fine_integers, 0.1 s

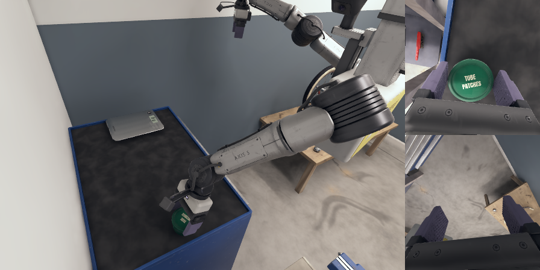R 605 61 342, 0 1 -100, 76 -65 0, 94. L 103 738 47, 5 39 -92, 99 -12 0, 77. Base. Camera -178 952 631, 57 -53 -62, -63 -77 7
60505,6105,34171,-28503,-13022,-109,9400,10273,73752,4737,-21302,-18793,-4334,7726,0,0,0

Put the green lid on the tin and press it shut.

60494,6099,34168,-28503,-13021,-106,9400,10281,73768,4481,-21446,-18956,-4153,6728,8,25,0
